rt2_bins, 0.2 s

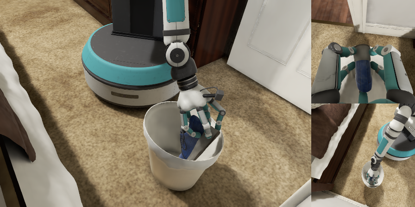R 646 346 348, 37 47 -80, 7 -87 -48, 34, tips 0 -39 144, 34 -10 145, 15 21 144, -6 9 137, -26 -7 144. Camera 1118 222 893, -71 -6 -70, -14 99 6

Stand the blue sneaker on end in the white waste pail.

0 127 127 104 128 126 128 224 128 128 128 128 129 128 128 128 128 128 128 128 128 128 128
